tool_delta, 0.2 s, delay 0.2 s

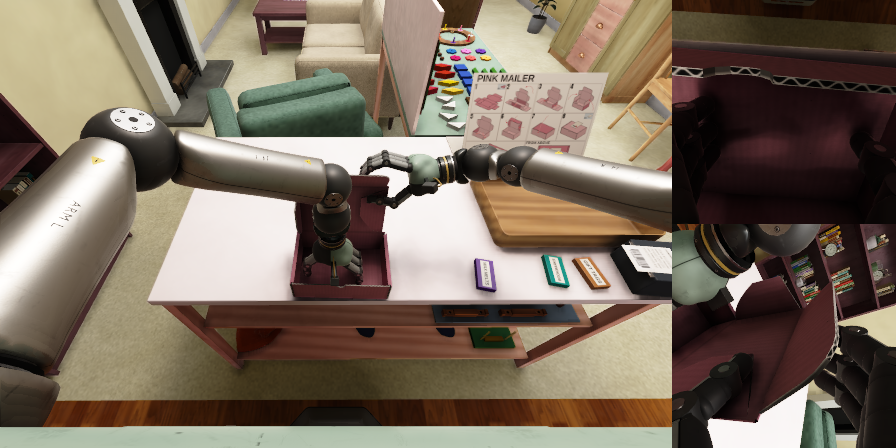R 78 460 476, -96 26 0, -25 -90 35, 51, tips 0 -36 145, 23 36 147, 0 33 147, -23 33 146. L -7 666 368, 1 100 0, -100 1 2, 112, tips 0 66 144, 23 -64 147, 0 -64 147, -23 -64 147. Base. Head 0 52. Camera 1485, 0 78 62, 100 0 0

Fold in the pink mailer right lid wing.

R506489502501496465494t500506499i500494499m500500500r500500500 L502502516498500500485t500483503i500510502m500506501r500503500 B500500500 E500500
